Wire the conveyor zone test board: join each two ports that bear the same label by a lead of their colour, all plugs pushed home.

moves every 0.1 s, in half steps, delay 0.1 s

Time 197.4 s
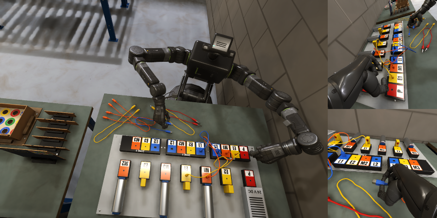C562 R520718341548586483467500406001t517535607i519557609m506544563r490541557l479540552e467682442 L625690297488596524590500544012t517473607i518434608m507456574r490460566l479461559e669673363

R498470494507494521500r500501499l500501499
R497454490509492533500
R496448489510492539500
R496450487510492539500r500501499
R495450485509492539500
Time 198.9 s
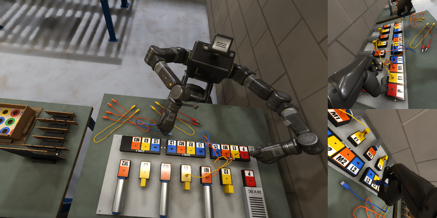C562 R509692324461592503488498401001t517535607i519557609m506545563r490543556l478541551e496659419 L625690297488596524590500544012t517473607i518434608m507456574r490460566l479461559e669673363

R481498460502494539500e550502465
R481502460502494537500
R481506460500492540500
R481514462500492540500
R483522466500492538500
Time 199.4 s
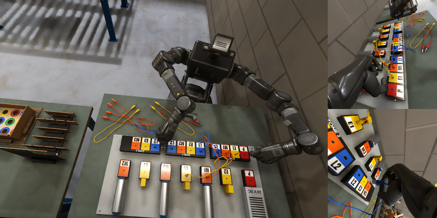C562 R503692312432573502495498400001t517535607i519557609m506545563r490543556l478541551e507659410 L625690297488596524590500544012t517473607i518434608m507456574r490460566l479461559e669673363

R486528471498492539500
R489536480498492532500e508534474
R493542492499496521500e494538483
R495538497499498511500e493536484
R498522501e492528488
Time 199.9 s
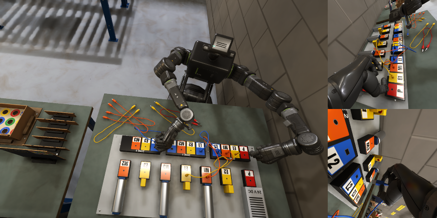C562 R500701306415553498501497400001t517535607i519557609m506545563r490543556l478541551e510666405 L625690297488596524590500544012t517473607i518434608m507456574r490460566l479461559e669673363

R499512503
R499500504
hold
hold
hold
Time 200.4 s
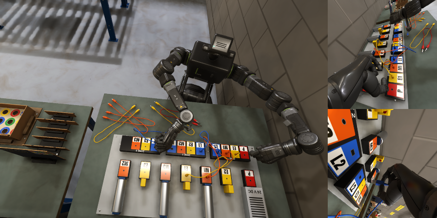C562 R500703306414552497501497400001t517535607i519557609m506545563r490543556l478541551e509669404 L625690297488596524590500544012t517473607i518434608m507456574r490460566l479461559e670673363

hold
R499498503
hold
R497498503
hold
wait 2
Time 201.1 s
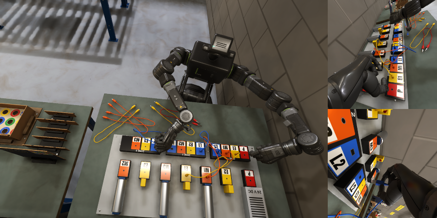C562 R499703306414552497501497400001t517535607i519557609m506545563r490543556l478541551e509669404 L625690297488596524590500544012t517473607i518434608m507456574r490460566l479461559e669674363

R499516503
R498534501
R497540499
R498530501
R499520503
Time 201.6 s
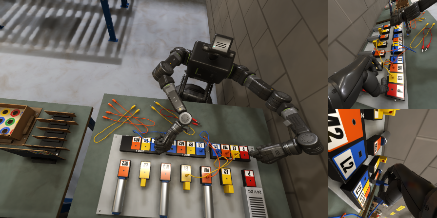C562 R499709305415552497501497400001t517535607i519557609m506545563r490543556l478541551e508672403 L625690297488596524590500544012t517473607i518434608m507456574r490460566l479461559e669674363

R497510503
hold
R499500503
hold
hold
hold
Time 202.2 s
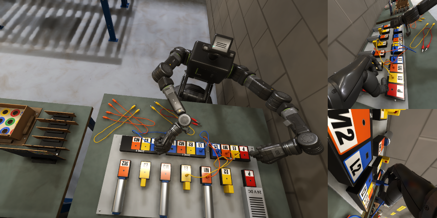C562 R499712305414552497501497400001t517535607i519557609m506545563r490543556l478541551e508674402 L625690297488596524590500544012t517473607i518434608m507456574r490460566l479461559e669674363

R501498504498500501500
hold
R499502503498502501500
R499502503
R501506502
R499508504
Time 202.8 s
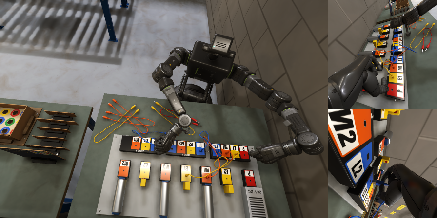C562 R499713305414551497500496400001t517535607i519557609m506545563r490543556l478541551e508674402 L625690297488596524590500544012t517473607i518434608m507456574r490460566l479461559e669674363

R499510504
R499508503
R499504503
hold
hold
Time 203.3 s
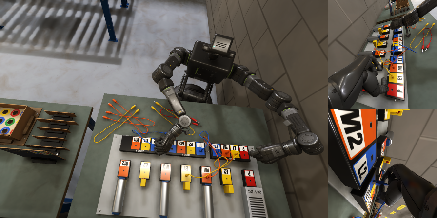C562 R499715305414551497500495400001t517535607i519557609m506545563r490543556l478541551e508675402 L625690297488596524590500544012t517473607i518434608m507456574r490460566l479461559e669673363

R500504506
R501508510
R499514511
R499520509
R499522504e494524496
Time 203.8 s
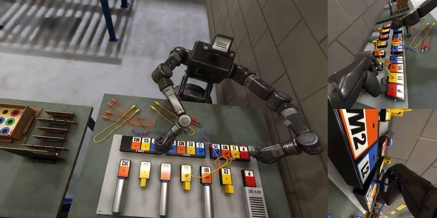C562 R500716306414551497500495400001t517535607i519557609m506545563r490543556l478541551e507675402 L625690297488596524590500544012t517473607i518434608m507456574r490460566l479461559e669674363

R499524504e494528494
R497524505
hold
hold
hold
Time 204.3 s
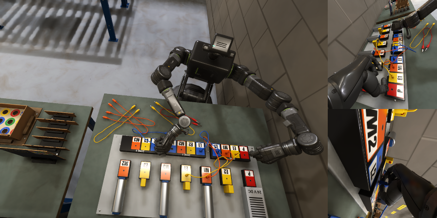C562 R500719306414551497500495400001t516535606i519557610m506545563r490543556l478541551e506678402 L625690297488596524590500544012t517473607i518434608m507456574r490460566l479461559e669674363

hold
hold
R499502504500500500500t504519488i504480485
R501498502t501507497i501492496
Rt500499500i500501500
Rt500499500
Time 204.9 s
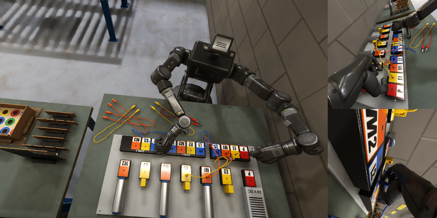C562 R500719306414551497500495400001t516535607i519557610m506545563r490543556l478541551e506678402 L625690297488596524590500544012t517473607i518434608m507456574r490460566l479461559e669674363

Rt500498500i500502500
R497494503t500497500i500502500
R494476502t500494501i499506499m500500502r500499501l500499501
R494458502t501497500i499505499m500499506r500497503
R496464501t502500500i500502499r500498506l500499504
R499482503t502502499m500500506
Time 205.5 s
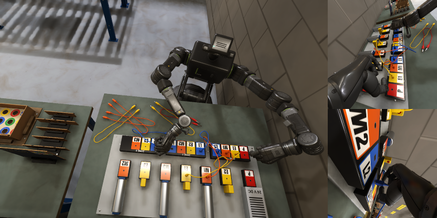C562 R499715306414551497500495400010t516529607i518564609m506544565r490541557l478541551e506677402 L625690297488596524590500544012t517473607i518434608m507456574r490460566l479461559e670673363

Ri500499499m500500506r500500503l501499506
Rr500500502
Rr500500502l501499504
Rm500500501r500500502l500500502
Rm500500501r500500502
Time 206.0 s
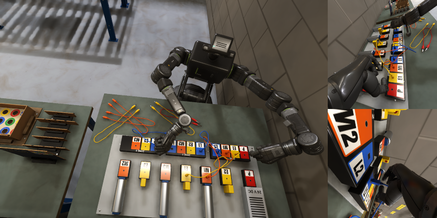C562 R499713306414551497500495400007t517531606i518563608m506543573r490540564l479539559e506676402 L625690297488596524590500544012t517473607i518434608m507456574r490460566l479461559e669673363

Rt500504500i501495500r500500502
Rt500505500
Ri501495500
Ri500495500
R499498503i500495500
Rt500501500i500495500
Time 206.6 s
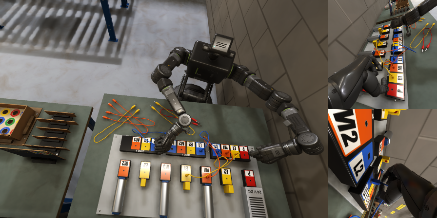C562 R499713306414551497500495400000t517536606i519556608m506543574r490540566l479539559e506676402 L625690297488596524590500544012t517473607i518434608m507456574r490460566l479461559e669673363

Ri501495499
Rt501507496i502492495m500500499r500500499l500500499
Rt503517489i504483487m500500497r500500497l500500497
Rt504524483i505478481l501500497
Rt503522485i504479483m500500497r500500497
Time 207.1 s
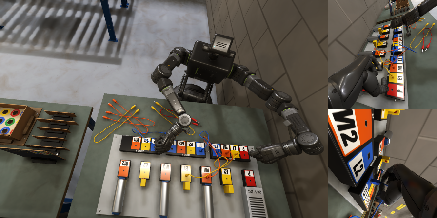C562 R499713306414551497500495400000t518537606i519553608m506543572r490540564l478539558e506676402 L625690297488596524590500544012t517473607i518434608m507456574r490460566l479461559e669673363

R499500503t503518489i504483488m500500497r500500497l501501498
R501506502m500500497l501501498
R501518502t502514492i503486491m500500497r500500497l500500498
R501528502t503516490i504484489m500500497l500500498
R499538503t503519489i504482487m500500497r500501497l500500498
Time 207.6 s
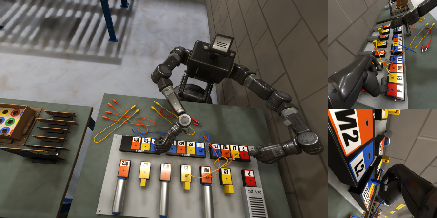C562 R499713306414551497500494400000t516537606i519553608m506544567r490540560l479540554e506676402 L625690298488596524590500544012t517473607i518434608m507456574r490460566l479461559e669673363

R499542503t504521487i505480485m500500497l500501498
R501534502t505523485i505478483l500501498
Rt505523484i505477482m500501498r499501499
Rl500501499
R501534502506498498500m500501499r499501499
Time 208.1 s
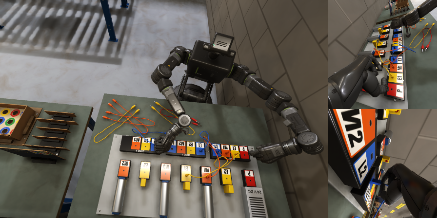C562 R499714306414551496500493400000t516538606i519553608m506544563r490541557l479541551e506678402 L625690298488596524590500544012t517473607i518434608m507456574r490460566l479461559e669674363

hold
hold
R501516502502500499500t505522485i505479483r500501499e503498501
R501500502500500500500t504518489i504482488
R501492502t503514492i503486491r500501499
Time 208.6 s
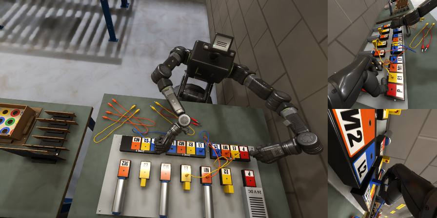C562 R499714306414551496500493400000t516538606i519553608m506545563r490542556l478542551e506678402 L625690298488596524590500544012t517473607i518434608m507456574r490460566l479461559e668674363

R499488504t503512494i502488493
Rt503510495i502489494
Rt502509495i501491494
Rt501506497i500493496
Rt500504498i499495497
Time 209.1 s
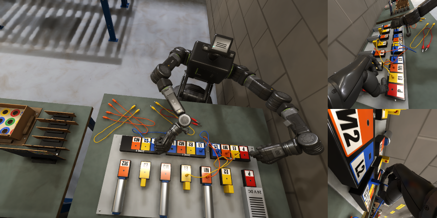C562 R499713306414551496501493400000t518537607i522553609m506545563r490543556l478542551e506676402 L625690297488596524590500544012t517473607i518434608m507456574r490460566l479461559e670673363

R501494504m500500501r500500501l500500501
Rt500504498m500500502r500500502l501499502
Rm500499503r500499503
hold
Ri501496497m500500502l500500501
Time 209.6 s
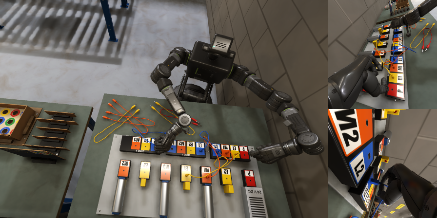C562 R499713306414551496500493400000t518536607i519552609m506544565r490542558l479541553e506676403 L625690297488596524590500544012t517473607i518434608m507456574r490460566l479461559e670673364

R499498504r500500501
hold
Rm500500501l501499501
Rr500500501
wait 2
R501496504t499502498i500498498m500500501l500500501
Rt499497500i499504499m500499503r500500502l500500502
R501494504t500493500i499511499m500499504l501498503
R506492504t500491502i499513500m500499504r500500502l501498503
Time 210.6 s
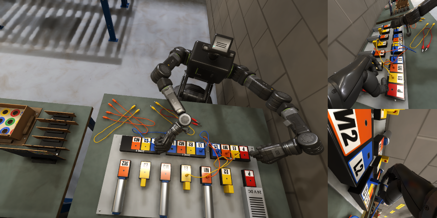C562 R499712306414551496500493400000t518537606i519553608m507544568r490542561l479540555e506675403 L625690297488596524590500544012t517473607i518434608m507456574r490460566l479461559e670673364

R534474508i499509500m500499503r500500502
R563452513499500498500t499497499m500501503r500500502l500500501
R558438517501500489500t500499499r500500502l500501501
R530442520501500477500e503472510
R506450523501502466500r500499501l500501501e487478517
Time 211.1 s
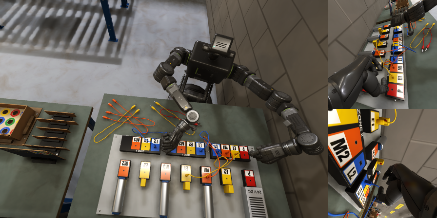C562 R509704308415553496501493400012t517528607i518566607m507543574r490541564l479538558e510671403 L625690297488596524590500544012t517473607i518434608m507456574r490460566l479461559e669673363

R498462526500502462500r500499501e480484515
R499472528502502461500e471494520
R500476534500502460500e465494522
R502482539500502460500r500500501e461498523
R501486542500502460500e458502526
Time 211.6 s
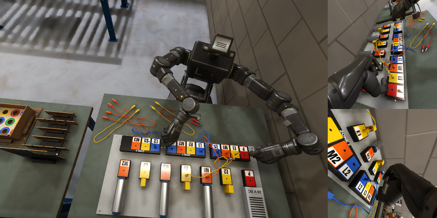C562 R511696314437577498497494400012t518528607i518566607m507544574r490541565l479539559e503667408 L625690297488596524590500544012t517473607i518434608m507456574r490460566l479461559e669673363

R500494540500502460500e457508524
R500500540500502460500
R502508539500502460500
R502518537500502460500
R499524530500504460500
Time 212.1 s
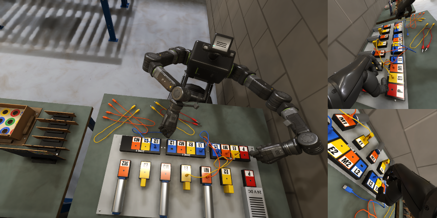C562 R513696324467594498494495400012t518528607i518566607m507544574r490541566l479539560e490668416 L625690297488596524590500544012t517473607i518434608m507456574r490460566l479461559e669673363

R500530525500504460500
R500534519500502460500
R499536515500502460500e463542523
R497538511498504461500e467540521
R499538509498504461500
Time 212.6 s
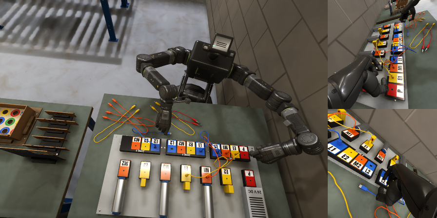C562 R515704330502600497490498401012t518528607i518566607m507544574r490541566l479539560e479678423 L625690297488596524590500544012t517473607i518434608m507456574r490460566l479461559e669673363

R497538505497502459500
R497538505495502459500
R497540503496504461500
R499538503496504463500
R501540502497504472500
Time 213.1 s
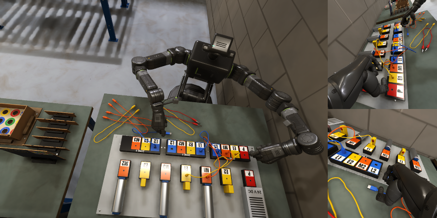C562 R515715331537593494486499401012t518528607i518566607m507544574r490541566l479539560e472690429 L625690297488596524590500544012t517473607i518434608m507456574r490460566l479461559e669673363

R501540502498502482500
R501532502499500492500
R501520502499500496500
R501508502
hold
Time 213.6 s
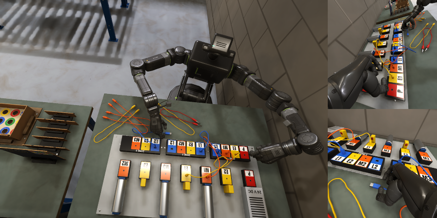C562 R516723330550586492485500401012t518528607i518566607m507544574r490541566l479539560e469698432 L625690297488596524590500544012t517473607i518434608m507456574r490460566l479461559e669673363

hold
hold
hold
R501500502
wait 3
R508508504500496500500e503498495
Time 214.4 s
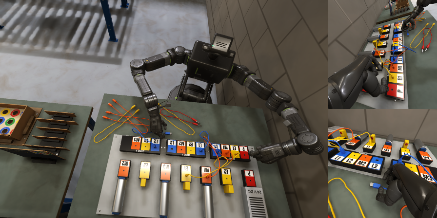C562 R516724330550586492485500401012t518528607i518566607m507544574r490541566l479539560e469699432 L625690297488596524590500544012t517473607i518434608m507456574r490460566l479461559e669673363

R515518506500490500500
R515526506500488500500
R510530505500488500500
R505524503
R503514501
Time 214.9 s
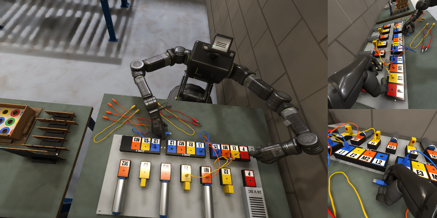C562 R519730331551586496493500400012t518528607i518566607m507544574r490541566l479539560e469701431 L625690297488596524590500544012t517473607i518434608m507456574r490460566l479461559e669673363

R501504502
hold
hold
Rt500503500i500498501
Rt500505500i500496501
Ri500496501
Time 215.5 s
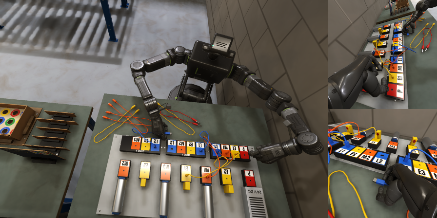C562 R519731331551586496493499400011t518528607i518565607m507544574r490541566l479539560e469702431 L625690297488596524590500544012t517473607i518434608m507456574r490460566l479461559e669673363

Ri501495500
R501500502t500502500i501495500
Ri501495500
Rt500498499i500499499
Rt501509495i502490494m500500499r500500498l500500499
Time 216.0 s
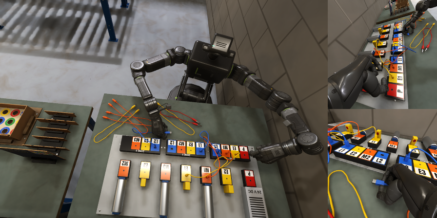C562 R519731331551586496493500400004t518533607i519559609m507544574r490541566l479539560e469702431 L625690297488596524590500544012t517473607i518434608m507456574r490460566l479461559e669673363

Rt502519489i504482488m500500497r500500497l500500497
Rt502521488i504480487l501500497
R501492502t501518490i503482489m500500497r500500497
R501462497t502520487i505480486m500500497r500500497l501501498
R503430491t502520487m500500497l500500498
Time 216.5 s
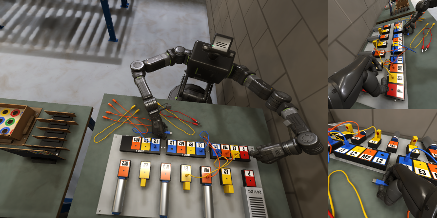C562 R519731331551586496493500400003t518534607i518558608m507544571r490540563l479539557e469702431 L625690297488596524590500544012t517473607i518434608m507456574r490460566l479461559e669673363

R506422485t501516491i503484490m500500497r500500497l500500498
R507440483t500511494i503488493m500500497l500500498
R505468490m500500497r500501497l500501498
Rm500500497l500501498
R499498503
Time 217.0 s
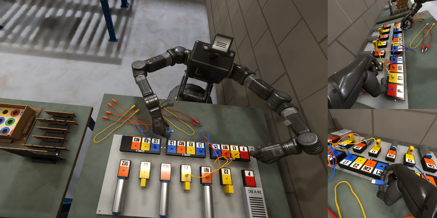C562 R520717328551586496493500400002t518534607i526557608m507544566r490541559l479540553e472696426 L625690297488596524590500544012t517473607i518434608m507456574r490460566l479461559e669673363

Ri494490493m500501498r499501498l500501498
Rt504511493m500501498
hold
hold
hold
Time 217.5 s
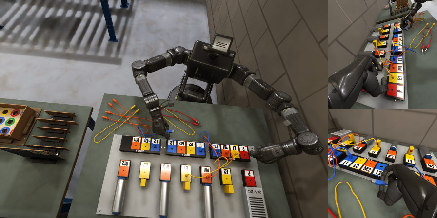C562 R520717328551586496493500400002t518534606i523557609m507545563r490542556l478541551e472696427 L625690297488596524590500544012t517473607i518434608m507456574r490460566l479461559e669673363

R500490500498492507500
R501484497499486515500t503511494r500501500
R503476495499480521500e522474472
R504474494498476526500e526470470
R504470494497472528500e530472469
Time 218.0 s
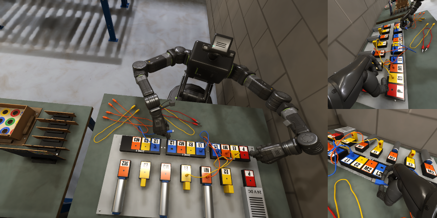C562 R520715327543590500502499400002t519534606i522557609m507545562r490542556l478541551e475693424 L625690297488596524590500544012t517473607i518434608m507456574r490460566l479461559e669673363

R504470494495472529500e530474469
R503472495494472527500e527476474
R503474495492474528500
R502470493490472526500
R504470494490472526500
